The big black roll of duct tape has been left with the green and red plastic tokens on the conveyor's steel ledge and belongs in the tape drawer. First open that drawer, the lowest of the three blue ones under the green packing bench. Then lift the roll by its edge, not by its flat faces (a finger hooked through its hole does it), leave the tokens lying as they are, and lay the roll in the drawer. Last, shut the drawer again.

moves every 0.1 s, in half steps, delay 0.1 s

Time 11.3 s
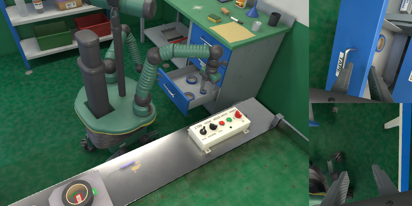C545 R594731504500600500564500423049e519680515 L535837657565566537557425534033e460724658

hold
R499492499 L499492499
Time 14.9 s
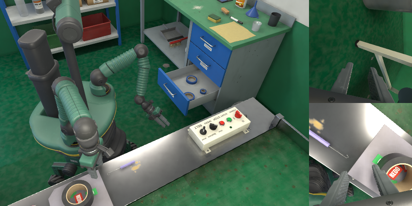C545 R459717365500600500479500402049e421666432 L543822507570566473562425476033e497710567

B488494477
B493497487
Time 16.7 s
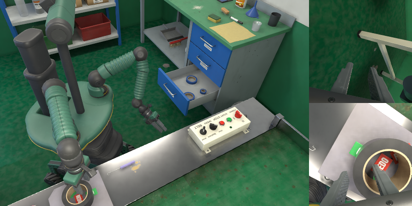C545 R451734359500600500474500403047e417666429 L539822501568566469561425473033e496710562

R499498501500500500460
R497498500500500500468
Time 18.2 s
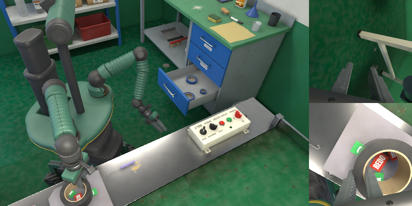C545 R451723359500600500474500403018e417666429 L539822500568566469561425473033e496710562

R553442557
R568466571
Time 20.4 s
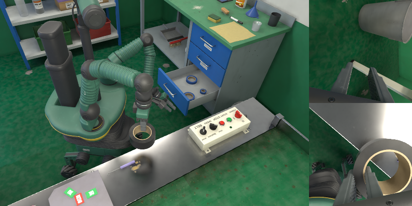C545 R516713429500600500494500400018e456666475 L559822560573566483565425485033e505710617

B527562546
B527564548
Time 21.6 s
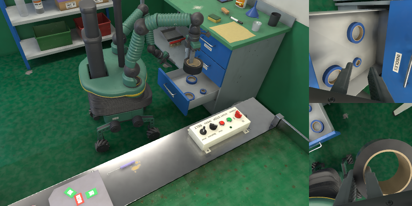C545 R575712561500600500536500407018e501666576 L560822698573566514565425514033e488710726

B520544533
B518539529
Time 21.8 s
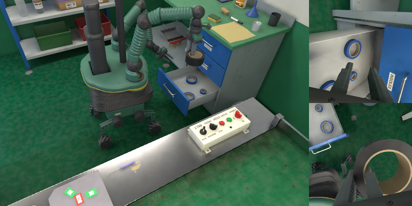C545 R578712580500600500541500409018e504666590 L556822715572566518564425517033e482710739

B516534526
B513529522
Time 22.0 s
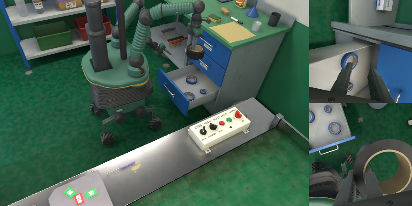C545 R580712594500600500545500411018e505666601 L552822729572566521563425520033e478710749

B510523517
B508516512
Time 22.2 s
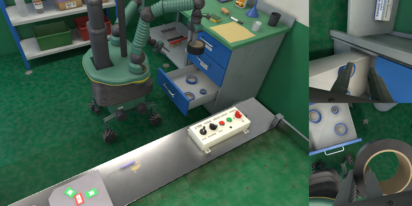C545 R581712605500600500547500412018e506666608 L549822739571566524563425522033e474710755

B505510508
hold
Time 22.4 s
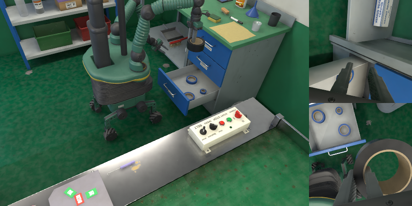C545 R581712611500600500549500413018e507666611 L547822744571566525562425523033e473710758

hold
hold
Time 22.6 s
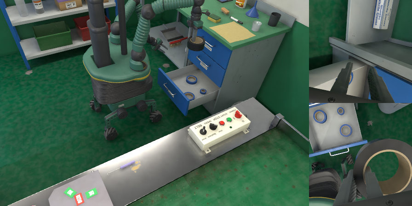C545 R582712611500600500549500413018e507666611 L547822744570566525562425523033e473710758

hold
hold
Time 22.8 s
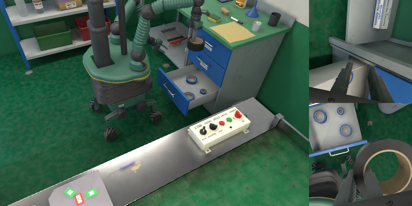C545 R582712611500600500549500413018e506666611 L547822744570566525562425523033e473710758

hold
hold
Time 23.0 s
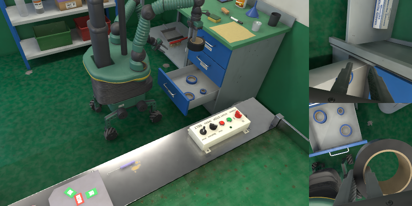C545 R582712611500600500549500413018e506666611 L547822744570566525562425523033e473710758

hold
R496520519
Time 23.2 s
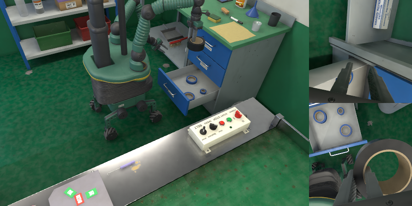C545 R582712611500600500549500413018e506666611 L547822744570566525562425523033e473710758

R496544537
R495564553
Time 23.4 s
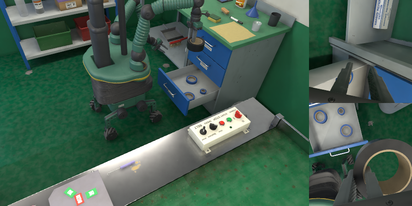C545 R581718615500600500549500413018e505666612 L547822744570566525562425523033e473710758

R495574561
R493580567
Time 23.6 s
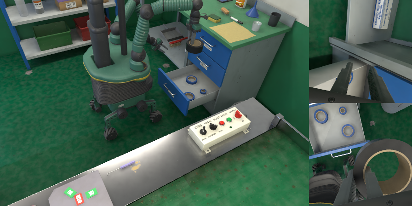C545 R581724619500600500549500413018e504665612 L547822744570566525562425523033e473710758

R494582568
R494582568
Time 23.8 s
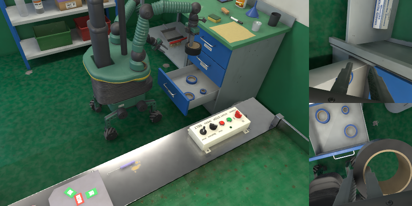C545 R581733626500600500549500413018e504665613 L547822744570566525562425523033e473710758

R494582568
R496580567
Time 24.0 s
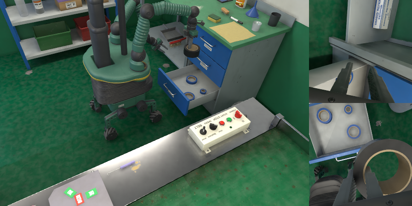C545 R580742634500600500549500413018e505666614 L547822744570566525562425523033e473710758

R494580565
R494582565
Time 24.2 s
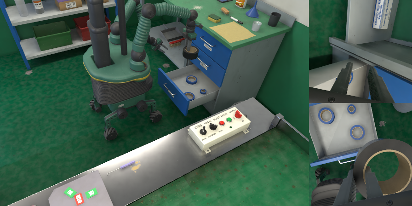C545 R580754643500600500549500413018e508667618 L547822744570566525562425523033e473710758

R496582567
R496582567
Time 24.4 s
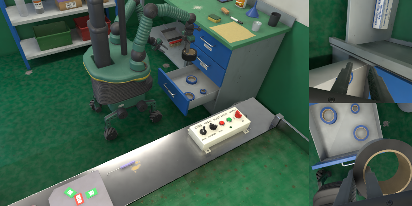C545 R580763650500600500549500413018e511668622 L547822744570566525562425523033e473710758

R496580567
R496580567
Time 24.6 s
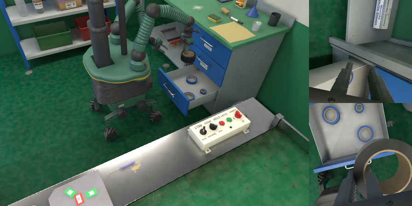C545 R579772657500600500549500413018e515671627 L547822744570566525562425523033e473710758

R496582567
R497582565
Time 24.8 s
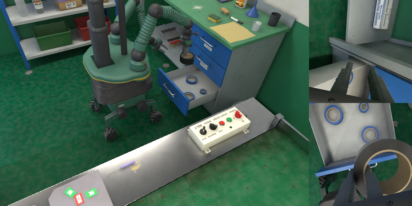C545 R579781664500600500549500413018e519674632 L547822744570566525562425523033e473710758

R496582567501498499500
R497582565
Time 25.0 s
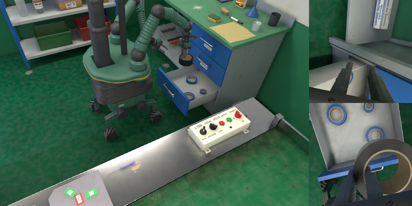C545 R578791671500600500550500413018e523678638 L547822744570566525562425523033e473710758

R497584565
R498586561
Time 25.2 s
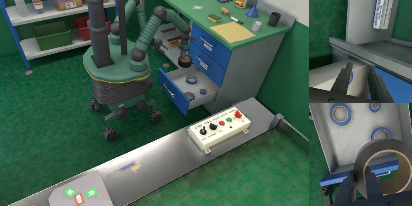C545 R578800678500600500550500413018e527683644 L547822744570566525562425523033e473710758

R498590555
R499592548
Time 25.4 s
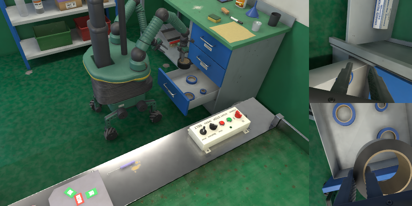C545 R578810684500600500550500413018e530690650 L547822744570566525562425523033e473710758

R499596543
R500598535
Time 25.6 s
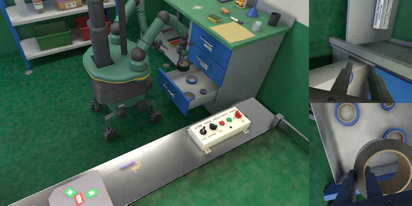C545 R577818688500600500550500413018e532693652 L547822744570566525562425523033e473710758

R500600530
R499602521
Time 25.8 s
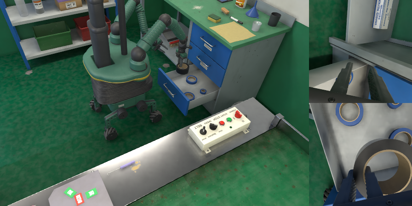C545 R577832693500600500550500413018e536706659 L547822744570566525562425523033e473710758

R501604514
R502606507
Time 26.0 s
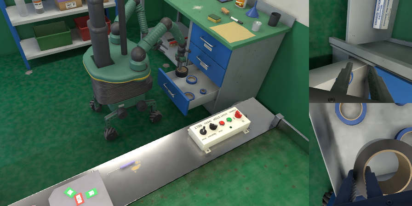C545 R577843694500600500550500413018e539714662 L547822744570566525562425523033e473710758

R503606500
R503606497
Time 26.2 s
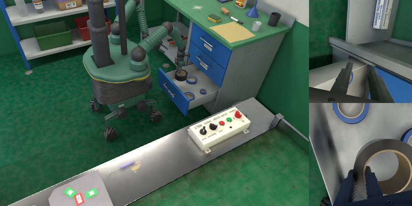C545 R577855695500600500550500413018e541724664 L547822744570566525562425523033e473710758

R503602497
R501592499
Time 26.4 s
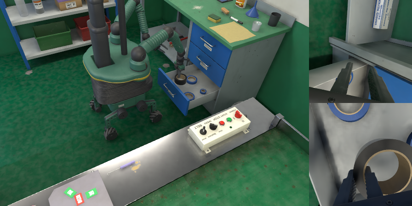C545 R577867695500600500550500413018e543734665 L547822744570566525562425523033e473710758

R501578499
R503556497
